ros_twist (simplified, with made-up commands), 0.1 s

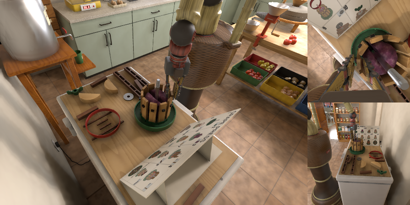R 400 291 172, -1 0 -100, 92 -39 -1, 26. Base. Camera 746 709 674, -35 -58 -73, -88 46 6

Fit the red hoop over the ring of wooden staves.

twist: {linear: {x: 0.002, y: 0.006, z: 0.092}, angular: {x: 0.00, y: 0.00, z: 0.00}}
gripper: {position: 0.026}
cmd_vel: {linear: {x: 0.000, y: 0.000}, angular: {z: 0.00}}
